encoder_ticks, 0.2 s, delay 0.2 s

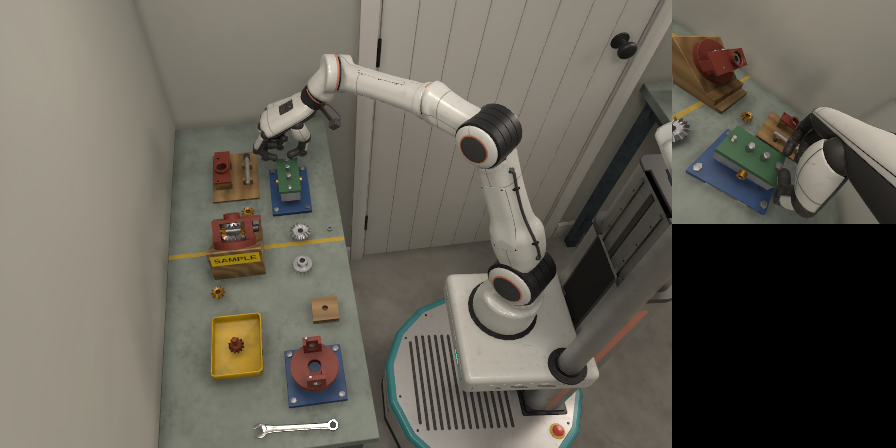R joints 46 23 83 22 63 -86, 611 -378 73, 6 1 -100, 99 9 6, 10, tips 19 44 155, 25 89 157, 9 61 105, -14 58 93, -31 56 85. Torso joints 349. Base. Camera 503 618 1147, -2 -59 -81, -100 4 0
2567,2307,2992,2300,2761,1070,10,19,44,155,25,89,157,9,61,105,-14,58,93,-31,56,85,349,0,0,2048

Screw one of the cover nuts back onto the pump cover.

2574,2288,3019,2310,2758,1057,8,26,46,155,25,88,157,9,62,106,-14,58,93,-30,56,85,349,0,0,2049
